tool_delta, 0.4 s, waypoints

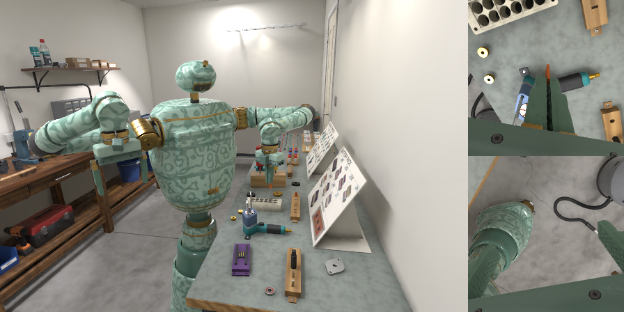R -319 288 708, 0 100 0, -78 0 -63, 110. L 128 430 1044, 0 100 0, 72 0 -70, 2. Base. Camera 613, -1 29 96, 100 4 0

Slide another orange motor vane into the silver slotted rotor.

R500500500500500500500 L381503484501500444498 B500500500
